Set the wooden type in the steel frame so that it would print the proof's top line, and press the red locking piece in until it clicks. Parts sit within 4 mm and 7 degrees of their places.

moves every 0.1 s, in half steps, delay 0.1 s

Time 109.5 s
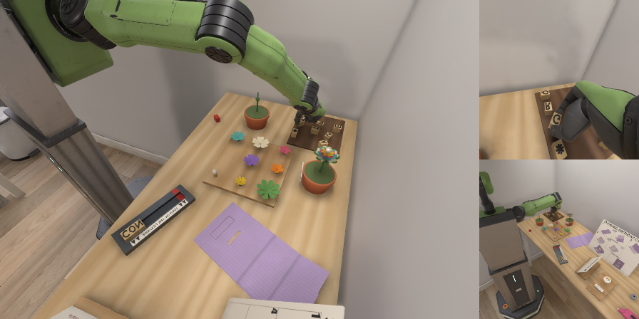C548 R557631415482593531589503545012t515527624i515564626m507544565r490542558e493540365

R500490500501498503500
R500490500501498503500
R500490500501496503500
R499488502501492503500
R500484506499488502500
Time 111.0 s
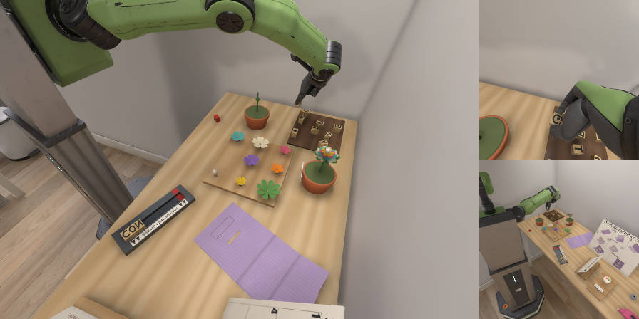C548 R553612425471596507549509586012t516527624i515564626m507544565r490542558e497530380

R487468519494468498500
R488472515494474498500
R490478511496480499500
R493484508498486499500
Rt500507499
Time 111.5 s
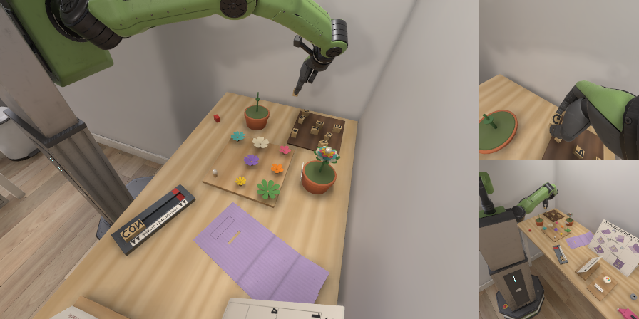C548 R550606428473596497530512595012t516527624i515564626m507544565r490542558e497526386

R497498501500498500500
hold
hold
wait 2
B499500501
B494500502
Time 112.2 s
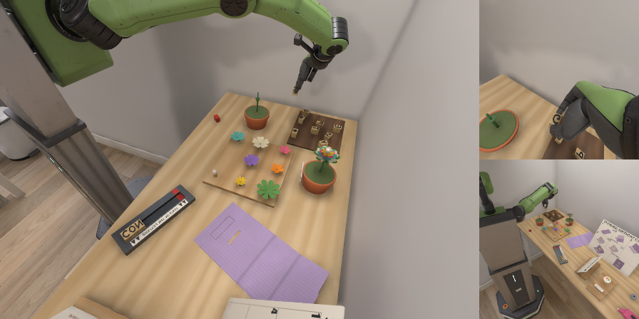C548 R550605428473596496528512595012t516527624i515564626m507544565r490542558e497526386

B487500503
B480500505
B474500507
B468500508
B462500510
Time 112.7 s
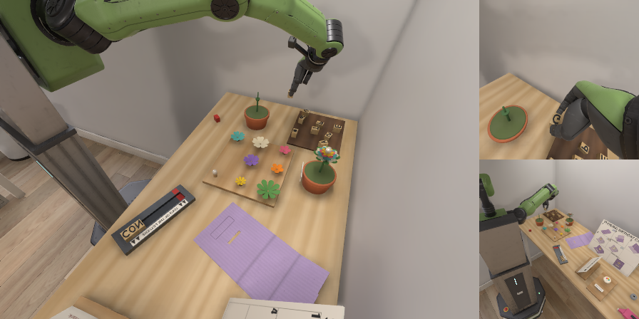C548 R543605422473596496526512596012t516527624i515564626m507544565r490542558e491526379

B457499511
B452499512
B447499512
B442499513
B438499514
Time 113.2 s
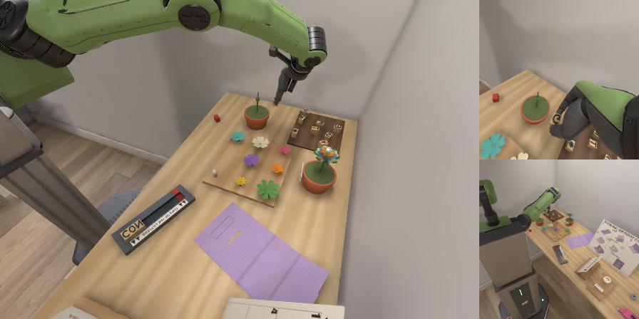C548 R527605408473596494521512597012t516527624i515564626m507544565r490542558e477526362

B435499515
B433499516
B430499517
B428499517
Rt499507498i501493498 B427499517
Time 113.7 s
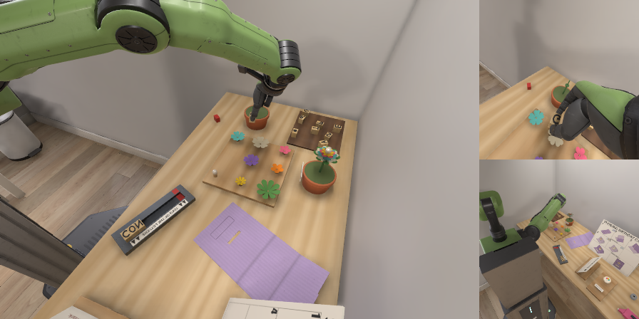C548 R506605386473596493515512598012t516527624i515564626m507544565r490542558e459526338

B428499517
B428499517
B429499518
B430499517
B431499516
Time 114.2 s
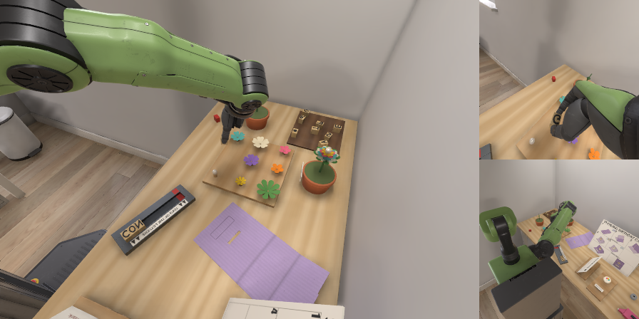C548 R488605365474596491509512599012t515527624i515564625m507544565r490542558e446526316

B434499516
B438499515
B442499514
B446499512
B451499512
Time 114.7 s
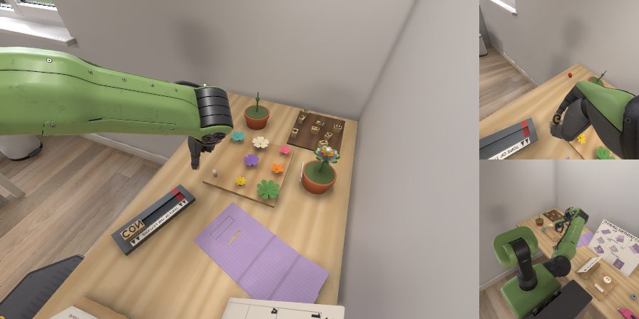C548 R470605341475596490503512599012t515527624i515564625m507544565r490542558e429526288

B456499510
Rt502507498 B461499508
B466500507
B473500505
B480500505
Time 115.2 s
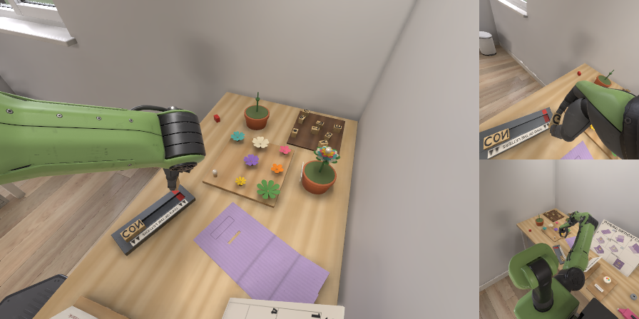C548 R461605327475596489500511599012t516527624i515564625m507544565r490542558e422526272

B486500504
B493500503
B498500503
B500500505
B500500506
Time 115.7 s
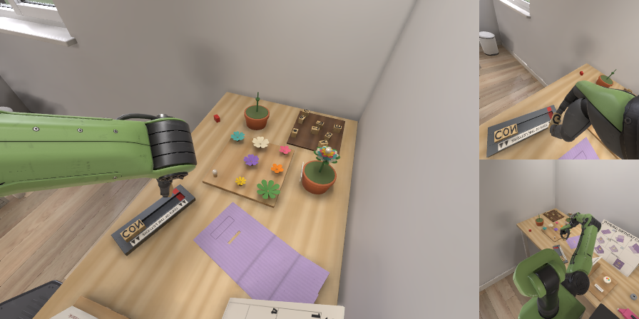C548 R459605325475596489499512599012t516527624i515564625m507544565r490542558e421526270

hold
hold
hold
hold
R494502500500494500500
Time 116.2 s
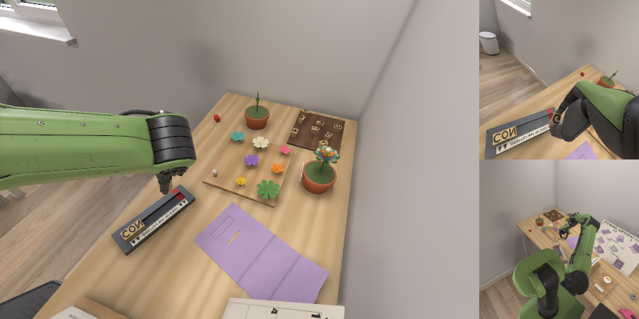C548 R458605327475596488498512599012t516527624i515564625m507544565r490542558e421526271

R487502500498488499500
R484502498498482499500
R480502497498478499500
R475504498498476499500
R475504498498474499500
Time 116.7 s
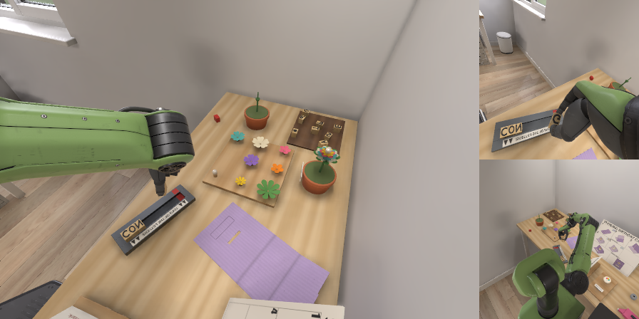C548 R454606326478596483481513597012t516527624i515564625m507544565r490542558e420526274

R474504495497472501500
R474504495497472501500
R476504496497472501500
R476502496499472502500
R474502495499474504500
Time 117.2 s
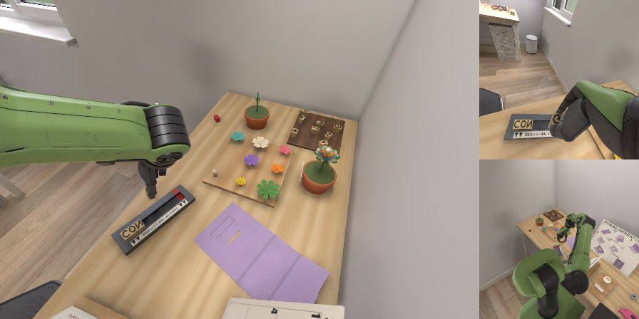C548 R448607325483596476456514589012t516527624i515564625m507544565r490542558e419525278

R474504495499474504500
R474502495501472504500t500507499
R477502494501474504500
R479502495501476504500
R482502496501480504500
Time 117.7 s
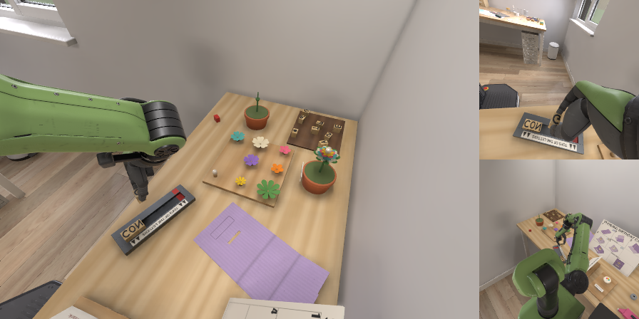C548 R442608324485595472437513577012t515527624i516564625m507544565r490542558e418525281

R486500497501484504500
R490500499501488503500
R494500498499494502500
hold
R500498500500500500500
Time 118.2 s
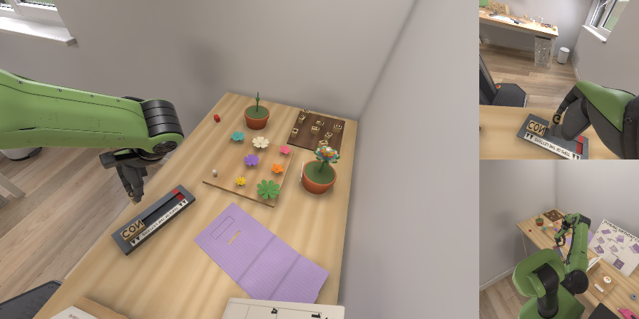C548 R439608323486595471429511569012t515527624i516564625m507544565r490542558e418525284

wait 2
R498500499
R498502499
R500510500e500510500
R500524500e500524500
R500538500e500536500
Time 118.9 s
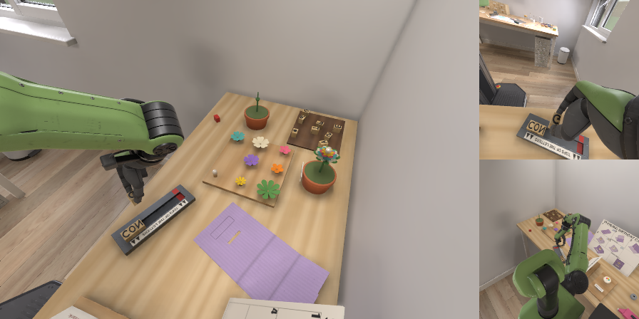C548 R439611323486595471429511569012t515527624i516564625m507544565r490542558e418527284

R500550500e500544500
R500554500e500546500
R499548502e500544500
R501544503e500544500
R501542503e500544500
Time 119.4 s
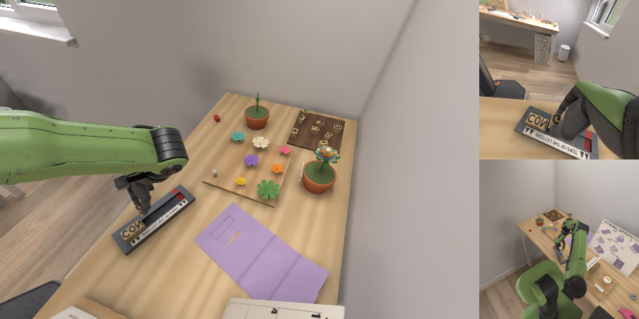C548 R439623323487595471429511569012t515527624i516564625m507544565r490542558e418537284

R500534500e500542500
R499520502e500528500
hold
R500498500
hold
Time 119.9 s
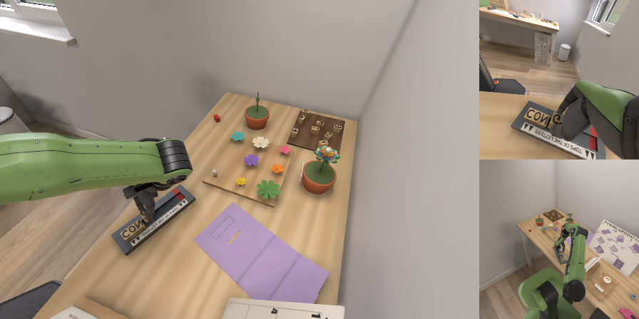C548 R439629323486595471429511569012t515527624i516564625m507544565r490542558e418546284

hold
hold
R498504499500498500500
R496506501
R497510501501498498500
R498514499
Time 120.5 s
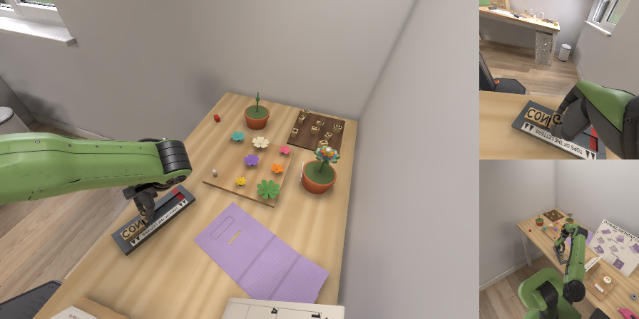C548 R439630323487595471428511569012t515527624i516564625m507544565r490542558e418546284

R497516497501500498500
R496516499
R498512499501500498500
R497508501501500498500
R497506501
